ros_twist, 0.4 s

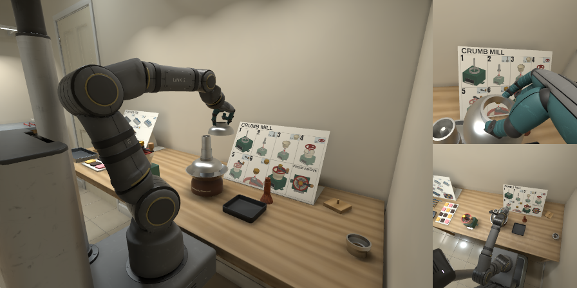R 441 78 1171, 31 48 -82, 84 -55 0, 27, tips 13 12 104, 12 65 105, 5 38 53. Base. Camera -211 -391 1301, 77 58 -26, 60 -80 -1

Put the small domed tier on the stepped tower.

twist: {linear: {x: 0.038, y: 0.153, z: -0.024}, angular: {x: 0.01, y: 0.01, z: 0.14}}
gripper: {position: 0.012}
thumb: {thumb_x: 0.000, thumb_y: 0.000, thumb_z: 0.000}
index: {index_x: 0.000, index_y: 0.000, index_z: 0.000}
middle: {middle_x: 0.000, middle_y: 0.000, middle_z: 0.000}
cmd_vel: {linear: {x: 0.000, y: 0.000}, angular: {z: 0.000}}
